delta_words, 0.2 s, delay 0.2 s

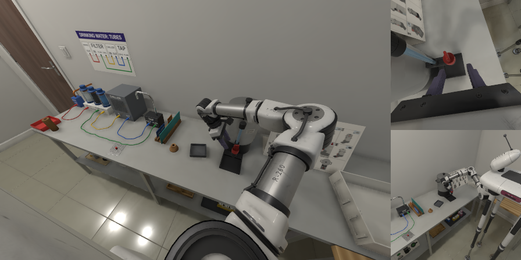R 162 502 451, 53 82 -20, -36 1 -93, 51. Base. Camera 716, 0 68 74, 100 0 0

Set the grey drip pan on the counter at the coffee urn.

R left 13 down 17 away 7 ccw 18 tipleft 1 close 6 B500500500
